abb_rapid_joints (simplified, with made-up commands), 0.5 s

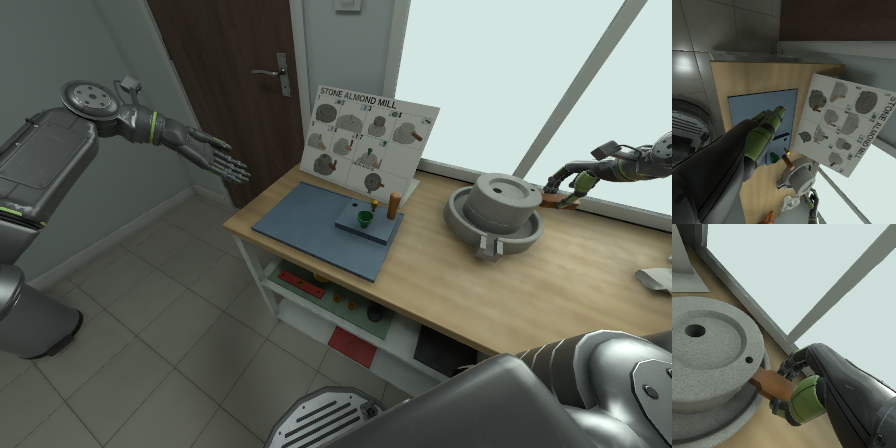R joints 96 107 -85 76 91 -61 -2, 317 -725 113, 6 5 -100, 87 -48 3, 28, tips 15 24 124, 24 68 126, 6 68 125, -10 42 56, -22 42 51. L joints 88 21 -63 54 118 -74 108, 621 -9 262, -9 -100 4, -26 6 96, 30, tips 56 -104 75, 27 -144 97, 4 -154 102, -18 -145 97, -40 -124 85. Torso joints 256. Base. Camera 97 -32 477, 66 -25 -71, -36 -93 0
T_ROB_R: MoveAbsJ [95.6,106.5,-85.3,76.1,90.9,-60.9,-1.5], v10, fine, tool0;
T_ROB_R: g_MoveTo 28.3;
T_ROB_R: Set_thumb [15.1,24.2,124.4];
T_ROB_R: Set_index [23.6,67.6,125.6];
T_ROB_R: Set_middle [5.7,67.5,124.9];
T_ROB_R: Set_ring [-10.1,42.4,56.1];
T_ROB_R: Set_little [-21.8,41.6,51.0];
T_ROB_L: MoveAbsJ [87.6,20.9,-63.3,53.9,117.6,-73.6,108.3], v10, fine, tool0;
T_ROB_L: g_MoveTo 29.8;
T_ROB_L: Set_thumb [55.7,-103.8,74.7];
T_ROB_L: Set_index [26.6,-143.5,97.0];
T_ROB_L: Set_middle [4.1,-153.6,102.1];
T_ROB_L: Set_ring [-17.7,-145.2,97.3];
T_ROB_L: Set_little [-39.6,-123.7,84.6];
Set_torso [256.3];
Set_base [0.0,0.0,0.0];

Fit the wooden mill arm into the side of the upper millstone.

T_ROB_R: MoveAbsJ [95.3,106.7,-85.2,77.9,90.2,-60.7,0.3], v20, fine, tool0;
T_ROB_R: g_MoveTo 13.3;
T_ROB_R: Set_thumb [17.1,49.2,116.4];
T_ROB_R: Set_index [22.2,54.8,122.2];
T_ROB_R: Set_middle [5.3,54.9,120.0];
T_ROB_R: Set_ring [-10.6,41.9,56.2];
T_ROB_R: Set_little [-21.1,40.8,51.8];
T_ROB_L: g_MoveTo 29.7;
T_ROB_L: Set_thumb [55.8,-103.6,74.3];
T_ROB_L: Set_index [26.5,-142.9,97.1];
T_ROB_L: Set_middle [4.0,-153.7,102.0];
T_ROB_L: Set_ring [-17.6,-145.2,97.3];
T_ROB_L: Set_little [-39.8,-124.2,84.2];
Set_base [-0.1,0.0,0.0];
